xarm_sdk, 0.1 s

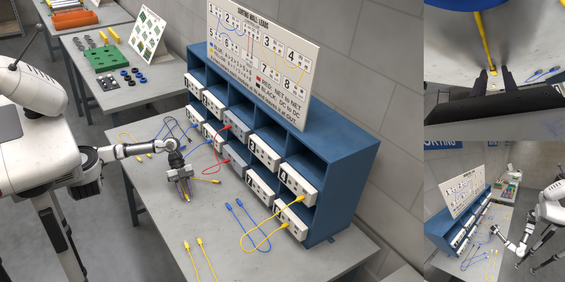R 623 19 19, -6 -66 -75, 100 -9 0, 32. Base. Camera 175 -976 1173, 39 68 -62, 87 -50 0
arm.set_servo_cartesian([623.1, 19.1, 19.5, 179.6, 41.8, 84.6])
arm.set_gripper_position(245)
base.move(0.0, 0.0, 0.0)

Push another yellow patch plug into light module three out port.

arm.set_servo_cartesian([623.1, 19.1, 12.5, 179.6, 41.8, 84.7])
base.move(0.2, 0.0, 0.0)
